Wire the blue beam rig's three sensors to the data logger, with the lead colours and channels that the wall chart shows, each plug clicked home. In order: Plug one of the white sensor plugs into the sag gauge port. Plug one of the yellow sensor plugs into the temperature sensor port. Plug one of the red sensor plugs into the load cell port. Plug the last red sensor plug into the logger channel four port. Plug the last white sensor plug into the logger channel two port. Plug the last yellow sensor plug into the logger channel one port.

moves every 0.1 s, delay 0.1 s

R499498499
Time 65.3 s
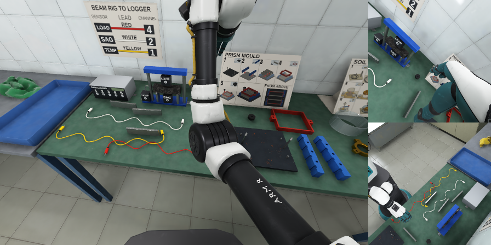C546 R519562375500600500498500600096t515488623i521606624m504606625r487607622l472604602e513577306 E499543

R499495498
R499489498e501491499
R499481498e501482497
R499474498501500500500e501475497
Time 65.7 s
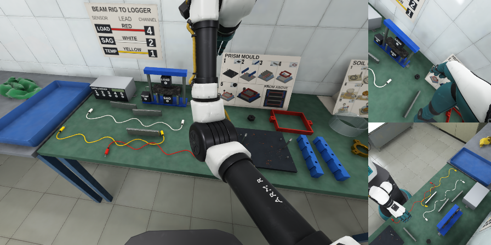C546 R519561375500600500498500600096t515488623i521606624m504606625r487607622l472604602e513578307 E499543

R499472498e502474498
R499475499e502475499
R498479500e501478498
R498480500e501479498
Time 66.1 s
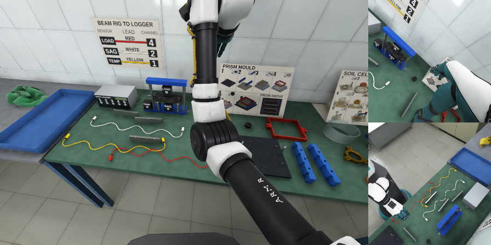C545 R519560378500600500498500600096t515488623i521606624m504606625r487607622l472604602e514576309 E499543

R499481499e501480498
R499481499e501480498
R499479499e501479498
R499482499e500481498
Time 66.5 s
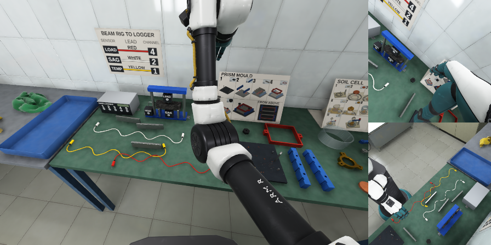C544 R518562380500600500498500600096t515488623i521606624m504606625r487607622l472604602e514577310 E499543

R498488499e500487497
hold
hold
hold
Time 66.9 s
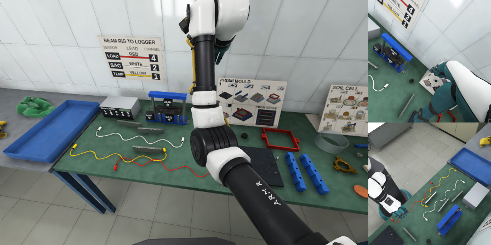C543 R518565381500600500498500600096t515488623i521606624m504606625r487607622l472604602e514578309 E499543

hold
hold
R499497498 B501501500
B503504502
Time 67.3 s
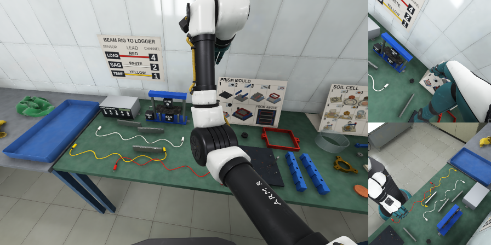C543 R518564381500600500498500600096t515488623i521606624m504606625r487607622l472604602e514578309 E499543

B507510505
B511517508
B516524511
B521530514
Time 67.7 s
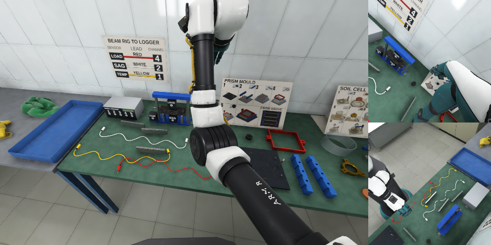C543 R517564381499600501498499600096t515488623i521606624m504606625r487607622l472604602e514577309 E499543

B524536516
B527541519
B530545521
B532549523
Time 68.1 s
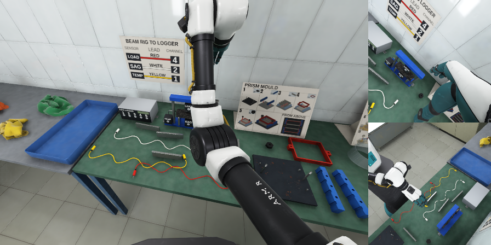C543 R518564381500600500498500600096t515488623i521606624m504606625r487607622l472604602e516577308 E499543

B535553524
B537555525
B537557526
B538559527
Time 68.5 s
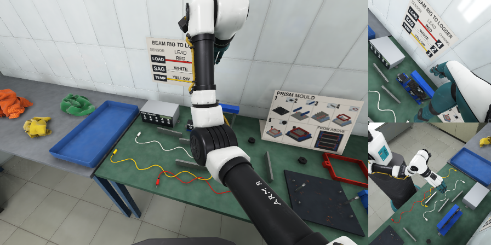C543 R518564381500600500498500600096t515488623i521606624m504606625r487607622l472604602e517577307 E499543

B539559527
B538557527
B537557526
B536555525
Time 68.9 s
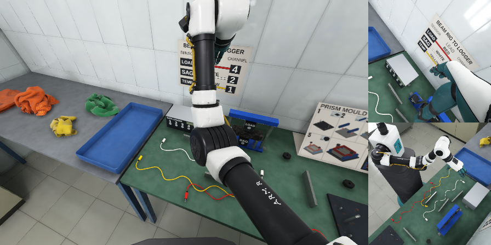C543 R518564381500600500498500600096t515488623i521606624m504606625r487607622l472604602e518578307 E499543

B534551524
B532548523
B529543520
R501498498500500500500 B526539518
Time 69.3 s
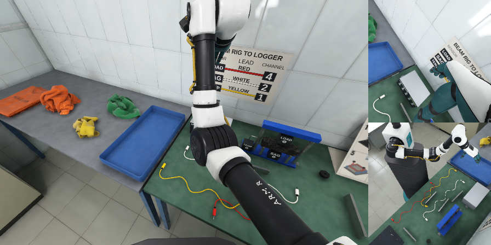C543 R519564380500600500498500600096t515488623i521606624m504606625r487607622l472604602e518578307 E499543

B523534516
R501498498 B518528513
B514522510
B511515507
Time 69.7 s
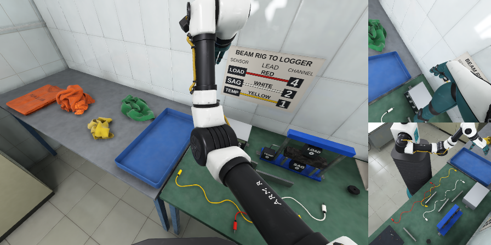C544 R519564380500600500498500600096t515488623i521606624m504606625r487607622l472604602e517577308 E499543

B506508504
hold
hold
hold
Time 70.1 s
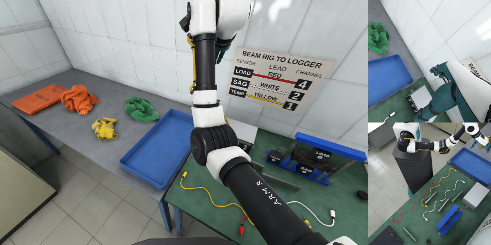C543 R519564380500600500498500600096t515488623i521606624m504606625r487607622l472604602e515578309 E499543

hold
hold
hold
hold
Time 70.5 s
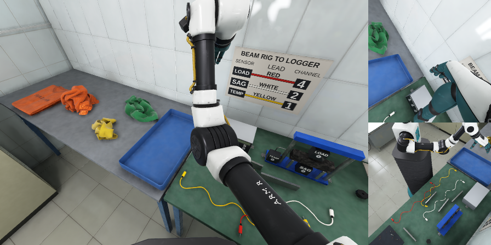C543 R518564381500600500498500600096t515488623i521606624m504606625r487607622l472604602e514577310 E499543

hold
hold
hold
E495501
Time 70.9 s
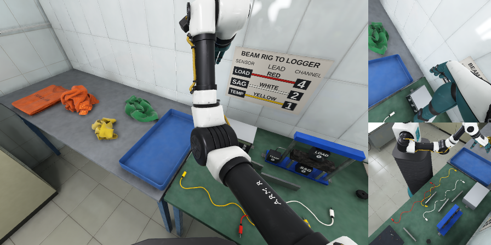C543 R518564381500600500498500600096t515488623i521606624m504606625r487607622l472604602e514577309 E499543

E475504
E445509
E411514
E384518
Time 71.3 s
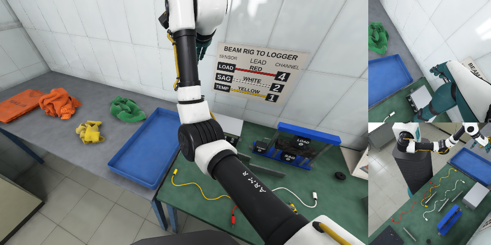C545 R497564383500600500484500599096t515488623i521606624m504606625r487607622l472604602e503577311 E491544

E369521
E369521
E385518
E413514
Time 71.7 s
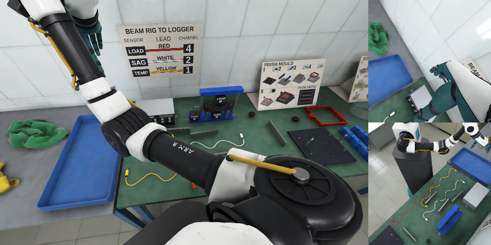C550 R416562361500600500435500576096t515488623i521606624m504606625r487607622l472604602e458575303 E459549

E448508
hold
hold
hold
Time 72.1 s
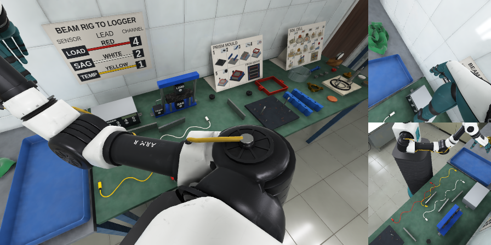C552 R387561339500600500419500558096t515488623i521606624m504606625r487607622l472604602e442574293 E445551

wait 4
Ri499500500m500491500r500498500
Ri497500500m500470494r500475500l501490505
Ri495500500m501447474r501445484l504460505
Ri495500500m502449453r502441459l507438484
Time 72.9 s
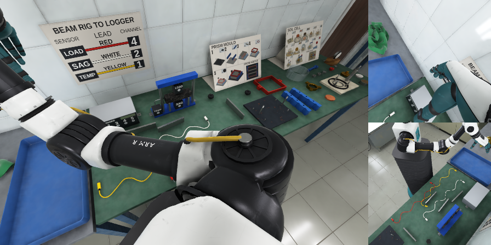C552 R387561338500600500418500558096t515488623i520606624m504594625r487600622l472603603e442574292 E445551

Rm502470457r502461446l506448457
Rr502487462l503475456
Rl500497473
Rm500499498r500500496l500500493
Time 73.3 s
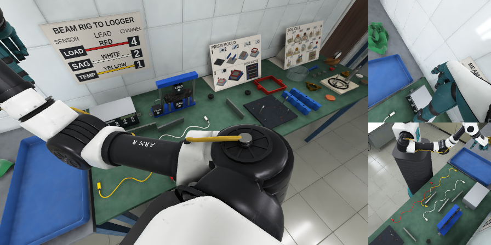C552 R387561338500600500418500558072t515488623i515605624m506544577r490540571l479538570e442574292 E445551

Rr500500498l501500498
Rl501500498
Rl500501497
Rl500500499
Rl500500499
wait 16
R501500499500501500500
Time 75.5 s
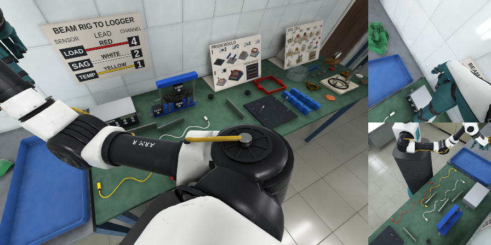C552 R387561338500600500418500558072t515488623i515605624m506543575r490540566l479539560e442574292 E445551

R501504502499502500500
R502509505498504500500
R504515509497506500500
R506521512496509501500
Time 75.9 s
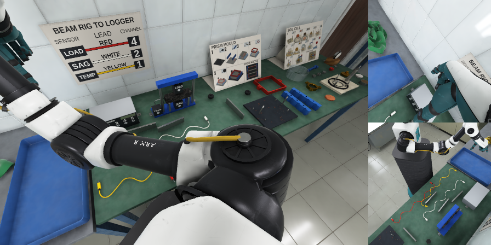C552 R387564340500600498421501561072t515488623i515605624m506543575r490540566l479539560e442576293 E445551

R508526515495511501500
R510531517494513500500
R513536520493515500500
R516541522493516501500
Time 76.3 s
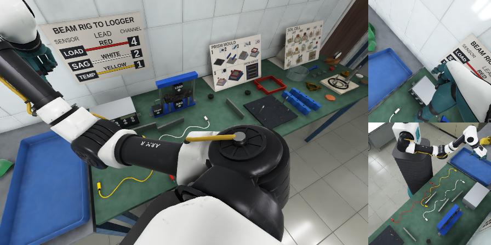C552 R391577348498599489433507574072t515488623i515605624m506543575r490540566l479539560e446584296 E445551

R519545524493518501500
R523548524493520500500
R528551524494522500500
R533554525495523500500
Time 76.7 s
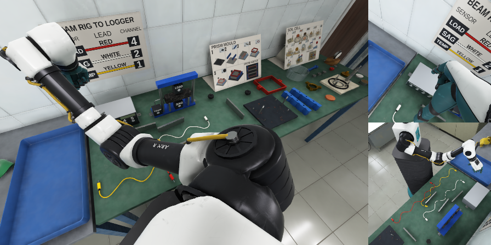C552 R400599358492598479457515589072t515488623i515605624m506543575r490540566l479539560e455596301 E445551

R538556525495524499500
R543556524496525499500
R548555523497525500500
R553554522498526499500
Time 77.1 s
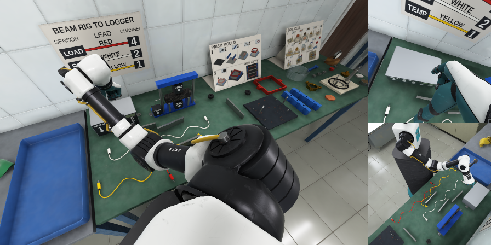C552 R417624370485596477492522597072t515488623i515605624m506543575r490540566l479539560e471611305 E445551

R556551520500526499500
R560549518501526499500
R563544517503525499500
R566540515504525499500
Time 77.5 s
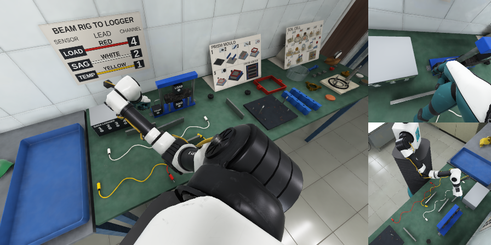C552 R442647379478596484530523593072t515488623i515605624m506543575r490540566l479539560e493623307 E445551

R566534512505524499500
R566530510506522499500
R565524509507520499500
R563519507507519499500
